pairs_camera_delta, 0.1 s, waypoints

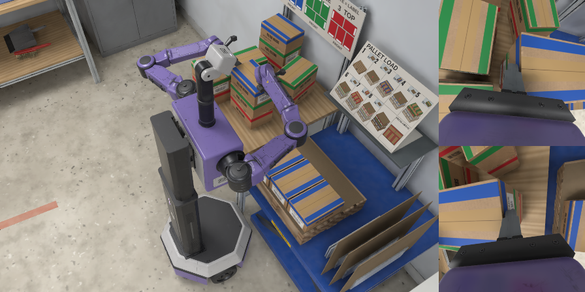R 237 -267 1988, 18 25 95, 59 74 -31, 0. L 107 -420 2107, 64 33 69, 41 61 -67, 0. Base. Camera 1705, -2 -60 -80

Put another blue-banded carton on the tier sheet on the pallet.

R: position x=-1 y=-24 z=-32 rotation rx=+0.9 ry=-1.1 rz=-0.6 grip=+5 | L: position x=-1 y=-16 z=-38 rotation rx=-0.9 ry=+1.1 rz=+0.9 grip=+1 | base forward=+0 left=+0 turn_left=+0.0
